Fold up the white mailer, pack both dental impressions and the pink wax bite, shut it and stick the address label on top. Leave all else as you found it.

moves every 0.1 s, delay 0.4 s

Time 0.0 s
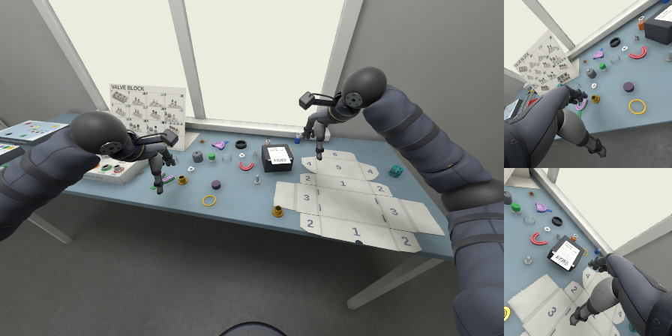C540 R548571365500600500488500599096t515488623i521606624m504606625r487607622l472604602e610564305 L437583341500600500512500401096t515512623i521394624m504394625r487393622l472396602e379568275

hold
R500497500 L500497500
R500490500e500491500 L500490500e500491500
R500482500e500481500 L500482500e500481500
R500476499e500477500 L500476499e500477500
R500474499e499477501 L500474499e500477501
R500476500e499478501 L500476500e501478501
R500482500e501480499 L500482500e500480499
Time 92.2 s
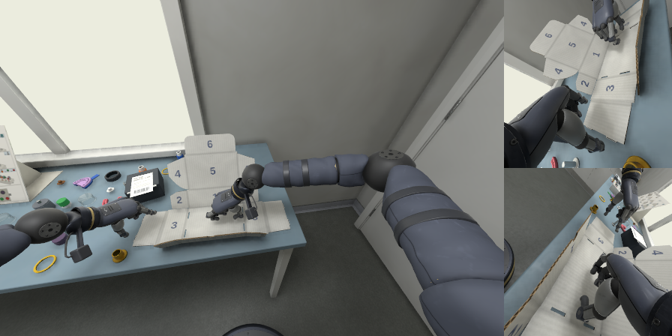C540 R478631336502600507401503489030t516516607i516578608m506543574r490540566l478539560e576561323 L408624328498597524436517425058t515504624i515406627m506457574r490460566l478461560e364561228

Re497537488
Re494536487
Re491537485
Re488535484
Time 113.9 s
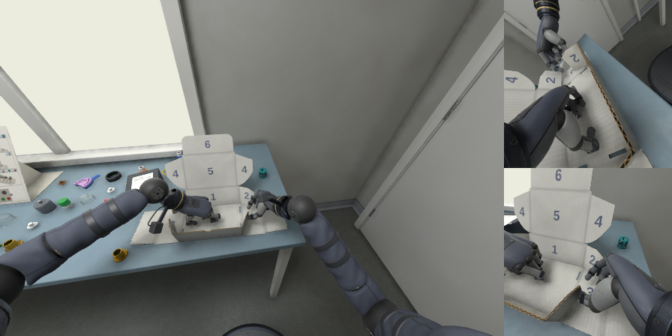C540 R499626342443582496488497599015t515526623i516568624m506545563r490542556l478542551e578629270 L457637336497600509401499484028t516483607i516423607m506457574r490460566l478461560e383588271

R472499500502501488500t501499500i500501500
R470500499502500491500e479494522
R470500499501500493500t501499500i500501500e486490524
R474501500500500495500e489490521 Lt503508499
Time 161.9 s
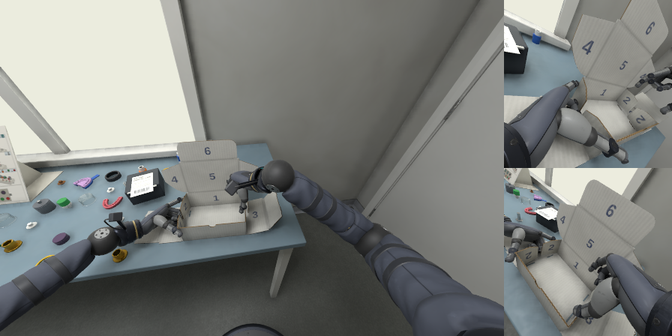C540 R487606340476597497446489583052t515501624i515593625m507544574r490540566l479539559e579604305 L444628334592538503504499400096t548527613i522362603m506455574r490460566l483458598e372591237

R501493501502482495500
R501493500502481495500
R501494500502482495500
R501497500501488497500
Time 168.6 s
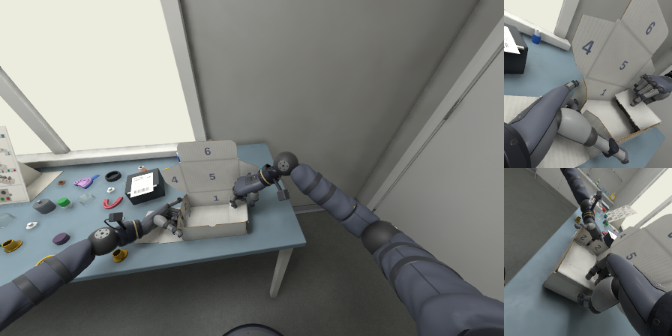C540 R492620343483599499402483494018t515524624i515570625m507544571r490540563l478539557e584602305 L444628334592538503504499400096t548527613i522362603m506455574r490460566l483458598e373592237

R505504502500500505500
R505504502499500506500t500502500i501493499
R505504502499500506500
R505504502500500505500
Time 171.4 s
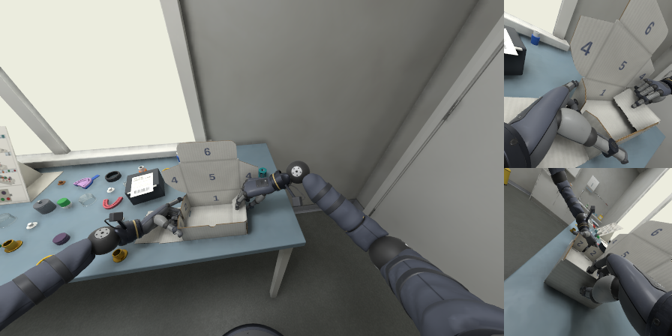C540 R495623344463593497408462490006t516538625i521574627m507546569r490541562l478539557e588608298 L444628334592539503503500400096t547527613i521361602m506455574r490460566l484456597e372592237

Rt502518493i497472492m500498503r500500501l501500501
Rt503529486i500462486m500498500r500500498l500501498
Rt504535482i504463484m500500498l501500497
Rt504536481i504466485m500500497r500500497l501500498
Rt503534483m500500497r500500497l501501498
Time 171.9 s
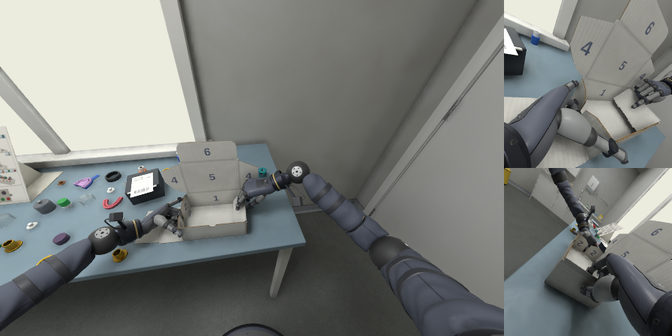C540 R495623344463593497408462490005t515539625i520573628m507546569r490541563l479539557e588608298 L444628334592539503503500400096t547527613i521361602m506455574r490460566l484456597e372592237

Rm500500498l500500498
hold
Rm500499498r500501497l500500498
hold
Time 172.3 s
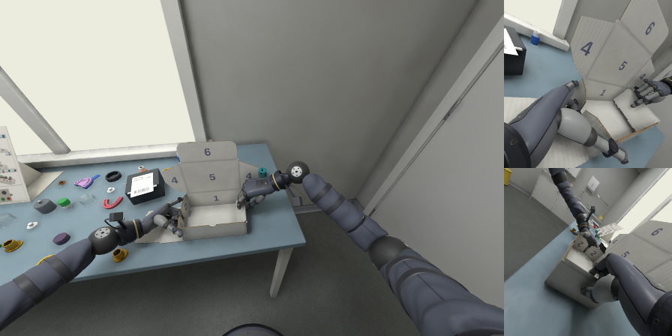C540 R495623344463593497408462490002t514539625i516566627m507546568r490541561l479539556e588608298 L444628334592539503503500400096t547527613i521361602m506455574r490460566l484456597e372592237

hold
Rt503532484r499501499l500501499
Rt502531486i504468487m500499499
R498510501t501528488i504471489r499501499l500501499
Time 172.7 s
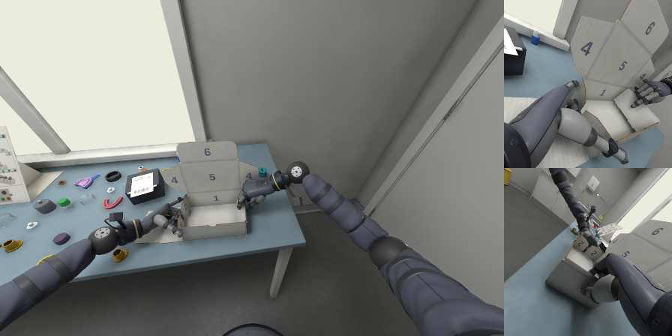C540 R495623344463593497408463490002t514539625i516566627m506547566r491541559l479540553e588608298 L444628334592539503503500400096t547527613i521361602m506455574r490460566l484456597e372592237

R498512501t500525489i503474490r500501499l500501499
R498514502t504524490m500499499
R497515502t504523491i504475491m500499499
R498517502t503522491i503476491
R498519502i503476492
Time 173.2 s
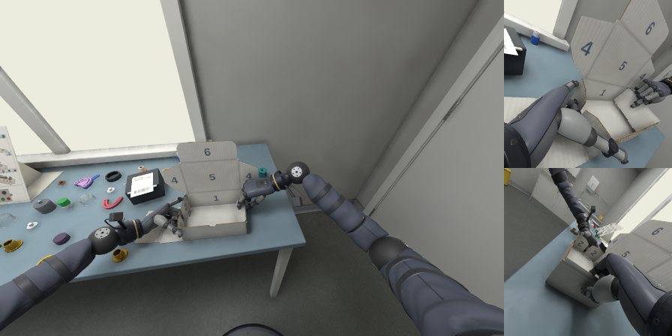C540 R495623344463593497408462490002t513539625i515566626m507547564r490542556l478541551e588609298 L444628334592539503503500400096t547527613i521361602m506455574r490460566l484456597e372592237

R497520502499501496500t503521492i504477492
R496520502499501492500
R496520502498500490500
R496521502498500490500
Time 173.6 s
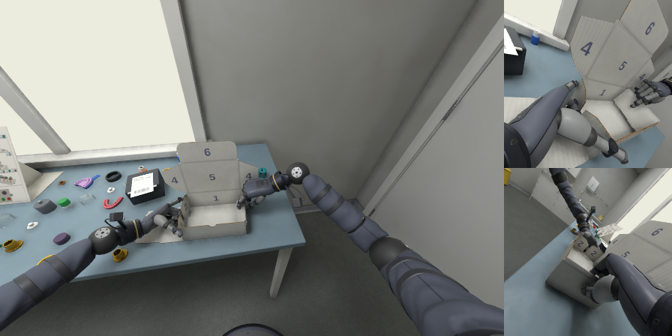C540 R495623344462592498408462490002t514539625i515566626m506547564r490543556l478542551e587609298 L444628335592539503503500400096t547527613i521361602m506455574r490460566l484456598e372592238

R496521502499500490500t503520492i503479493m500498500
R496522502499500489500
R496522502498500489500
R496522502498500489500i503482494
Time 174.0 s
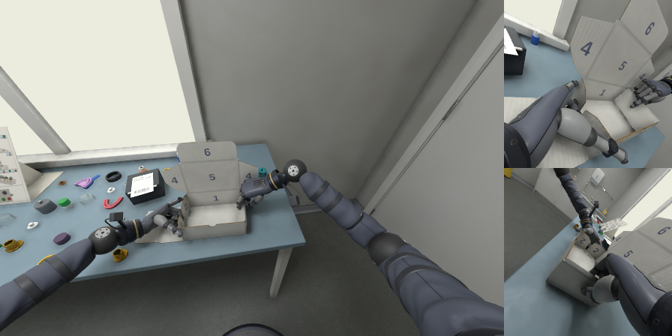C540 R494623344470595499405470490001t514539625i515564626m507547562r490543556l478542551e587607300 L444628335592539503503500400096t547527613i521361602m506455574r490460566l484455598e372592238

R497522502
hold
hold
hold
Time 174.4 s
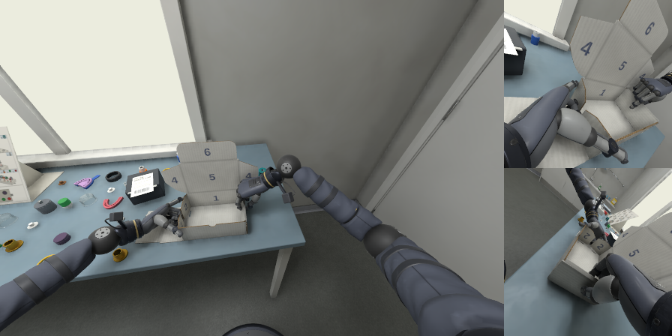C540 R494624344485599501402485490000t514539625i516559625m507546560r490543556l478542551e584603305 L444628335592539503503500400096t547527613i521361602m506455574r490460566l484455598e372592238

hold
hold
hold
hold
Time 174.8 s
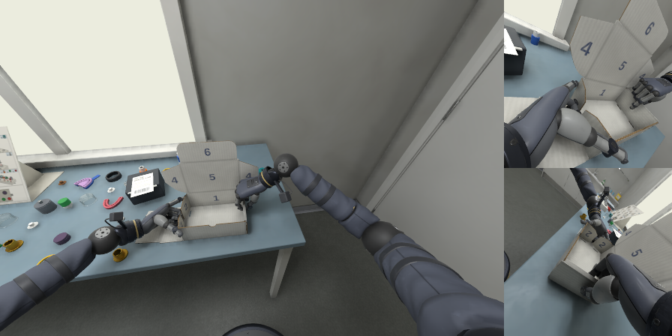C540 R494624344486599501401487490000t514539625i517557624m507546560r490543556l478542551e584603305 L444628335592539503503500400096t547527613i521361602m506455574r490460566l484455598e372592238

hold
hold
hold
hold
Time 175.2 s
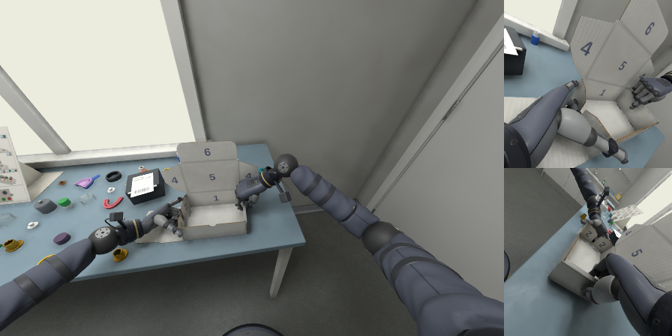C540 R494624344487599501401487490000t514538625i517557624m507546560r490543556l478542551e584603305 L444628335592539503503500400096t547527613i521361602m506455574r490460566l484455598e372592238

Lt499504498i501495494l496505499
Lt499506496l497506499
Ll497506499
Lt501505496l496504499
Ll494501500
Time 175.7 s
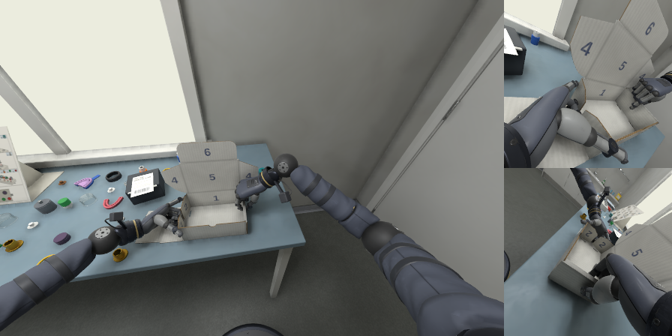C540 R494624344487599501401487490000t514538625i517557624m507546560r490543556l478542551e584603305 L444628335592539503503500400096t547527613i521361602m506455574r490460566l484455598e372592238

Lt500501500i500501501l494497501
Lt500500501l496496501
Lt499500500l499495502
Ll496494504
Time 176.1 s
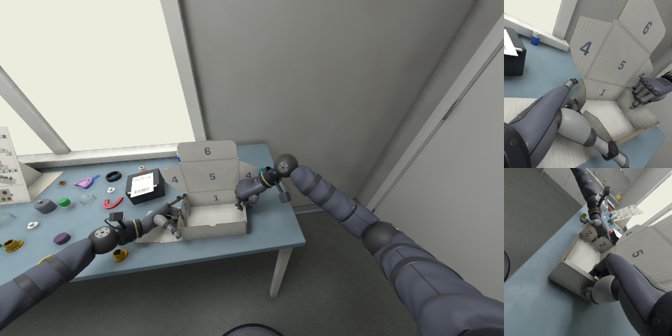C540 R494624344487599501401487490000t514538625i517557624m507546560r490543556l478542551e584603305 L444628335592540503503500400096t546533609i522356596m506455574r490460566l485461596e372592238

Ll496493505
Ll496492506
Ll494495505
L498506503499500500500
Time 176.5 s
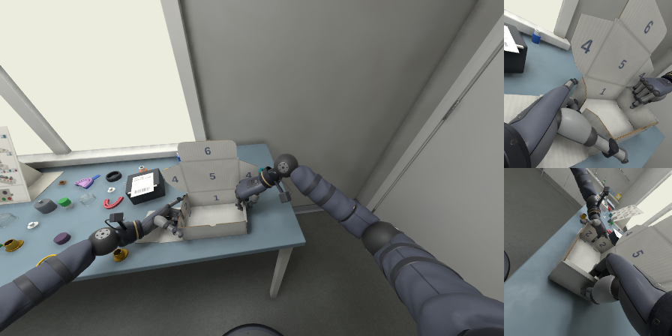C540 R494624344487599501401487490000t514538625i517557624m507546560r490543556l478542551e584603305 L444629334592539503504499400096t547529612i522357597m506455574r490460566l481460596e372592238

L494499503498501506500l495499501
L486492502497501513500l496502499
L472488500497500517500l499505496
L464488497497500517500
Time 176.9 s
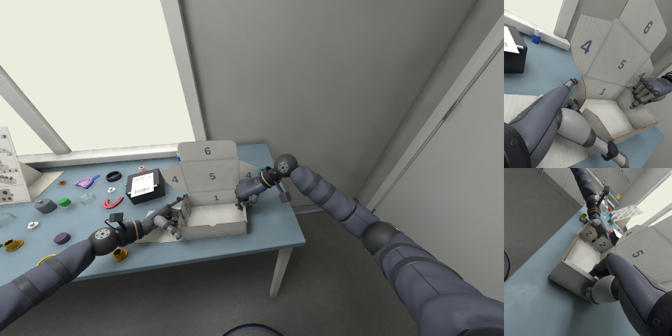C540 R494624344487599501401487490000t514538625i517557624m507546560r490543556l478542551e584603305 L444628334592539503504499400096t546533609i522357597m506455574r490460566l482455600e372591238

L466487495498503517500i502500500l500502499
L474486495498506517500t499500501i504500500
L482483495499508516500
L486481496499510516500t499500500i503499500
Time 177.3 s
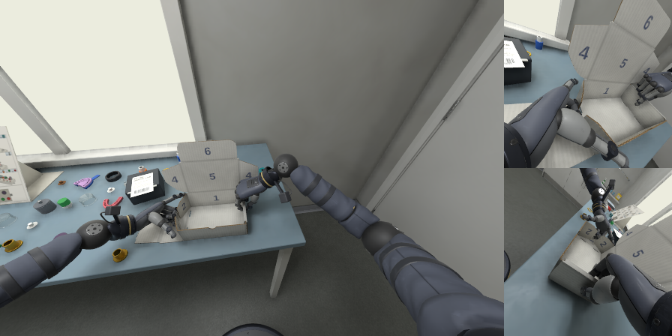C540 R494624344487599501401487490000t514538625i517557624m507546560r490543556l478542551e584603305 L436625333583556501504496400096t546533609i522357597m506455575r490460566l480457598e366575237

L487479496499511516500
L488480496499510514500t499502499
L492489499500506509500t499501500i500499499
Li500498498
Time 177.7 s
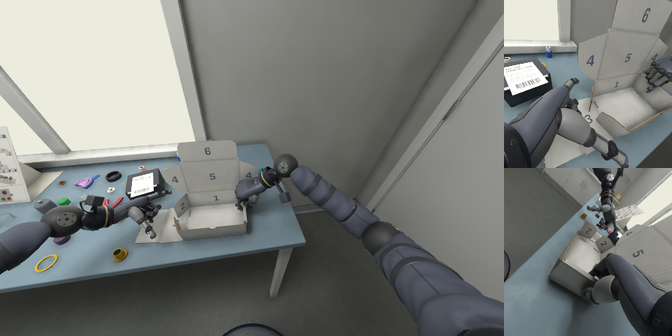C540 R494624344487599501401487490000t514538625i517557624m507546560r490543556l478542551e584603305 L425618329566574494497495400096t546530612i525357597m506455575r490460566l479458598e364567235

hold
Li501499498
Li501498498
L499502503
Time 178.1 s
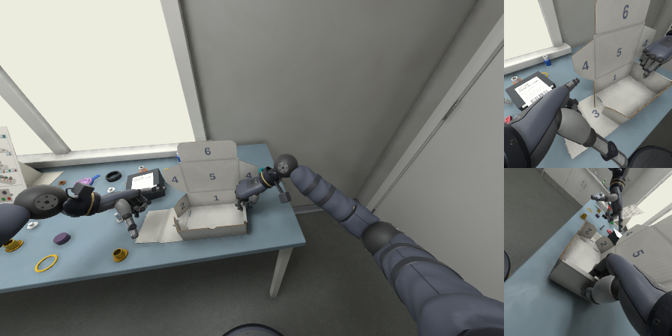C540 R494624344487599501401487490000t514538625i517557624m507546560r490543556l478542551e584603305 L421611326552584487487493401096t545532611i527356597m506455575r490460566l479458598e364564235

Lt504498500i500498497m500500501
Lt524474502i500500499m499501515r500501507l500499501
Lt543429490i500501502m497472545r498492533l494487507
Lt528392471i500502503m497420543r495451553l485460510
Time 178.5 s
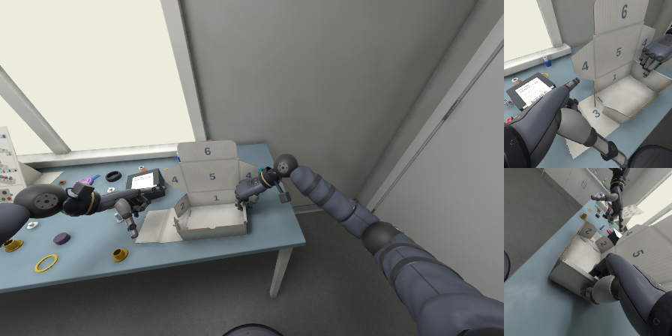C540 R494624344487599501401487490000t514538625i517557624m507546560r490543556l478542551e584603305 L421611326552585487486493401096t544531612i527354595m506455575r490460566l479458598e364564235

Lt485391461m499399513r492406531l479436497
Lt466430473m501424486r491405496l487437481
Li499500500r498442477l493462480
Lt489494500i498503504m501493494l498487490
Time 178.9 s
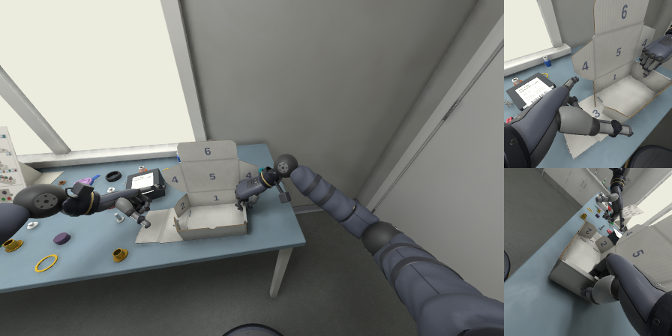C540 R494624344487599501401487490000t514538625i517557624m507546560r490543556l478542551e584603305 L421611326552585487486493401072t582487609i527355594m505445609r490459588l476450603e364564235

Lt498507506i493523520m499521512r502504503
Lt496520512i490555531m499569515r503544521l502517511
Lt487534512i492582523m501596482r506589505l513559510
Lt474543503i497567509m503576454r507589465l520576480
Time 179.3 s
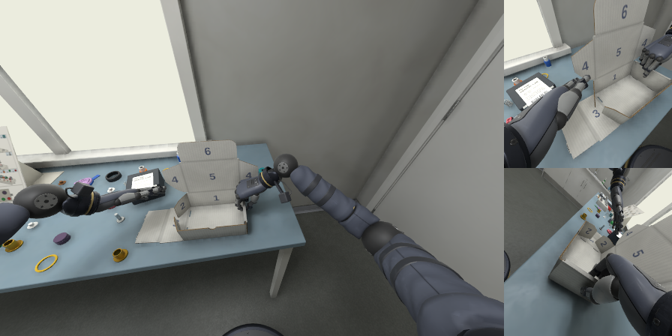C540 R494624344487599501401487490000t514538625i517557624m507546560r490543556l478542551e584603305 L421611326552585487486493401028t557397575i526356597m504352608r481356599l458381589e364564235

Lt473538495m503534455r505555450l516557458
Lt479526495i501513497l510520462
Lt489513497i500505499m500501494
Lt495503497m500501497r500500494l500500496
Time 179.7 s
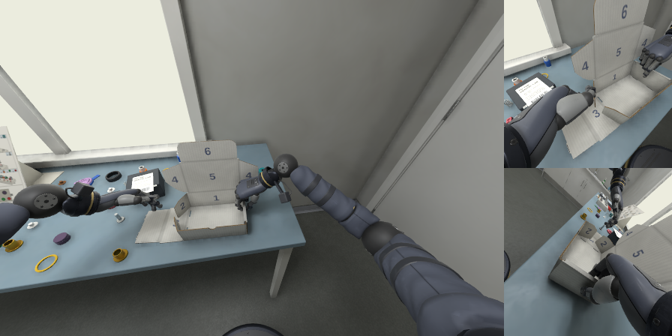C540 R494624344487599501401487490000t514538625i517557624m507546560r490543556l478542551e584603305 L421611326552585487486493401000t547422588i515424629m504440610r486427616l466423604e364564235

L505501503501503502500t498502498i500503499
L514499503506509505500i501504499m500500499l500500499
L522496503509513507500t499502499
L524496503510514508500
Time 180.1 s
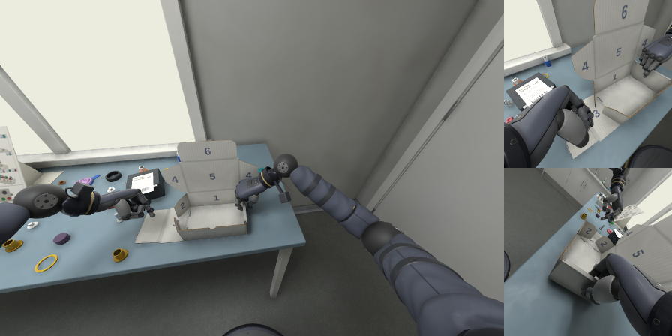C540 R494624344487599501401487490000t514538625i517557624m507546560r490543556l478542551e584603305 L421611326552585487486493401000t523454583i517448626m506456576r490460570l478461561e364564235

L524496503510514508500
L523496503510514507500
L523496503510515507500
L524496503510515508500
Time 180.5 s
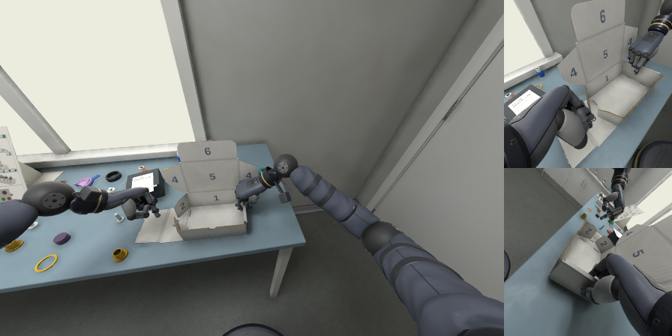C540 R494624344487599501401487490000t514538625i517557624m507546560r490543556l478542551e584603305 L428610326543589489473501404000t521456580i517451625m506457574r490459566l478461560e364566237

L524496502510514508500
L523497502510514507500e504504515
L523496502510514507500
L524496502510514508500
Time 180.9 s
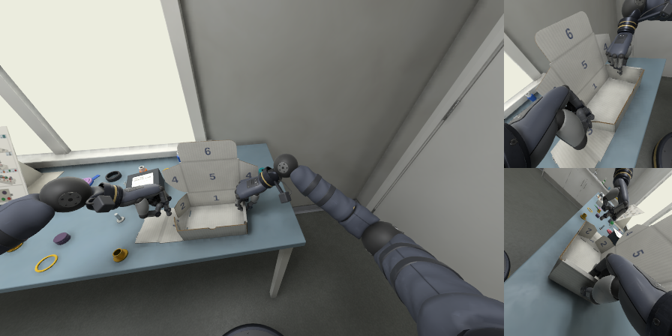C540 R494624344487599501401487490000t514538625i517557624m507546560r490543556l478542551e584603305 L437607327530595495453511413000t521456580i518452625m506456574r490459566l478461560e365569243

L524497502510514508500
L524498502510514506500
L525500502511514504500
L527502502512513503500
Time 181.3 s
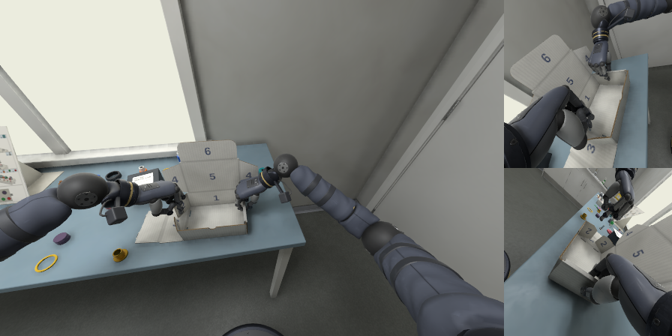C540 R494624344487599501401487490000t514538625i517557624m507546560r490543556l478542551e584603305 L447605327519598505434516426000t521456580i518452625m506456574r490459566l478461560e367572249

L529505502513513501500
L530506502513513499500
L530507502513513498500
L531508502513513497500
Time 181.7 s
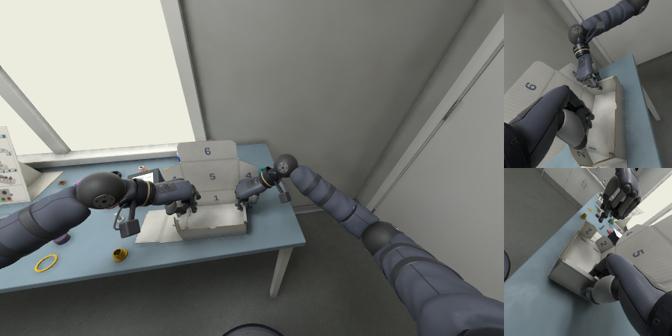C540 R494624344487599501401487490000t514538625i517557624m507546560r490543556l478542551e584603305 L458603327512598518419520445000t521456580i518452625m506456574r490459566l478461560e370575257

L531509502513514497500
L530509502513514498500
L529509504512512498500
L528510505510510498500
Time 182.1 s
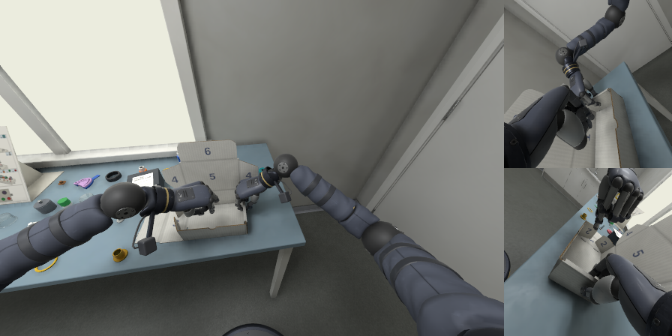C540 R494624344487599501401487490000t514538625i517557624m507546560r490543556l478542551e584603305 L471605327517592534411530466000t521456580i518452625m506456574r490459566l478461560e374581262

L527512506506507498500
L525513507503504499500
L518511506
L508507505
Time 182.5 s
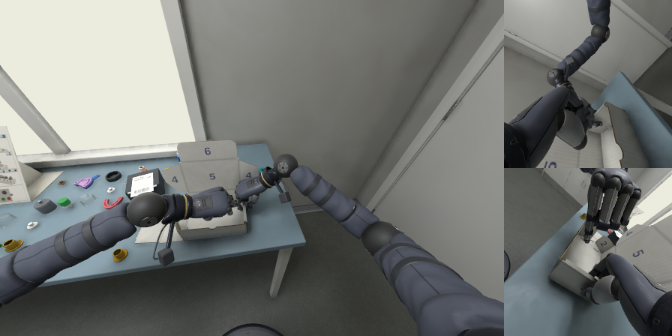C540 R494624344487599501401487490000t514538625i517557624m507546560r490543556l478542551e584603305 L486608328528583548407536492000t521456580i518452625m506456574r490459566l478461560e381590268

L501503504499500500500
hold
hold
L499505503
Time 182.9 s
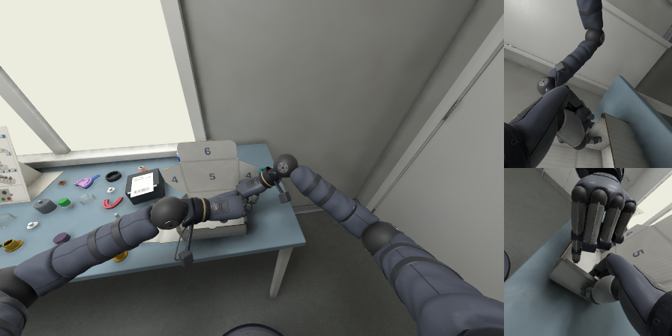C540 R494624344487599501401487490000t514538625i517557624m507546560r490543556l478542551e584603305 L494612329531582549407537496000t521456580i518452625m506456574r490459566l478461560e387594272

L498508503
L498510503
R500520502 L499510504
R500520502497501500500 L499510504
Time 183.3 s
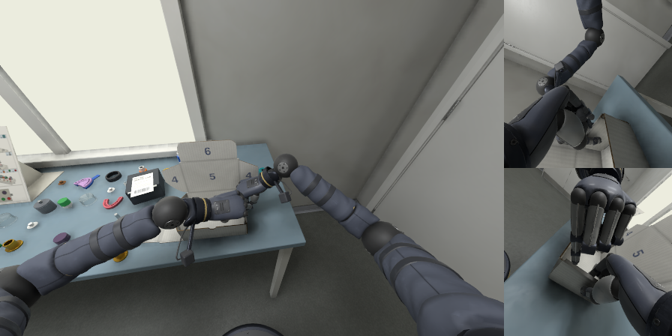C540 R494624344487599501401487490000t514538625i517557624m507546560r490543556l478542551e584603305 L495612329531582549407537496000t521456580i518452625m506456574r490459566l478461560e387594273

L499511504
L498514504i500501500
R500520502 L498516504
L498516504i500502499
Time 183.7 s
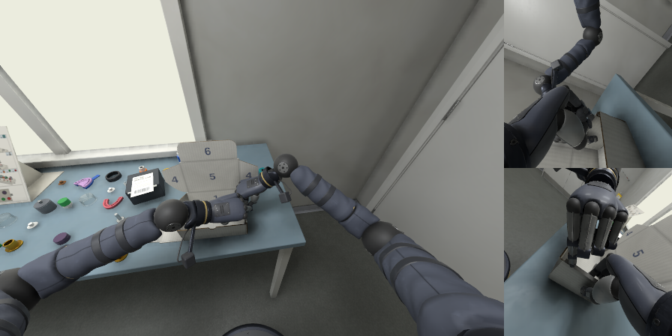C540 R494624344487599501401487490000t514538625i517557624m507546560r490543556l478542551e584603305 L495615330531582549407537496000t521456580i517452625m506456574r490459566l478461560e387595272

hold
R500519502497500500500 Li500503499
Li500504499
hold
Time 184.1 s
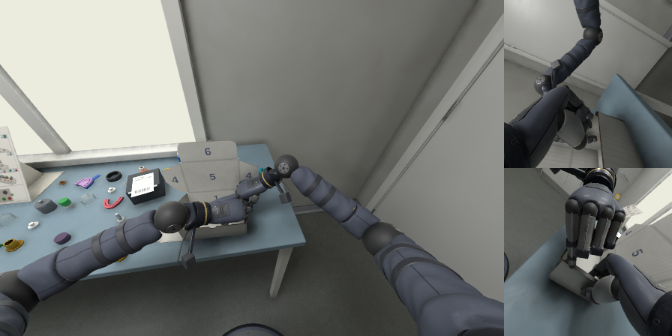C539 R494624345486599502401486490000t514538625i517557625m507546560r490543556l478542551e584603305 L494615330532581550408538497000t521456580i517449625m506456574r490459566l478461560e387596271

hold
L499515505i501506498
Rt504529488i503480491m500499503 Li501507498
Rt504533485i504476488
